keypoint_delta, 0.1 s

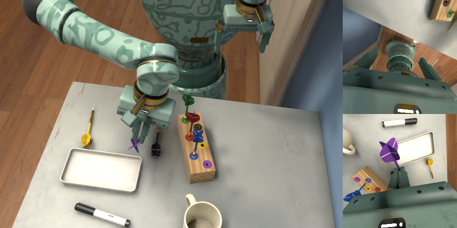R -53 674 448, -20 97 -12, -96 -17 22, 6. L 200 636 711, 0 100 0, -100 0 -5, 110. Camera 818, 2 80 61, 100 -3 0

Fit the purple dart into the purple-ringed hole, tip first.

R528496494485491466497493467 L500500500
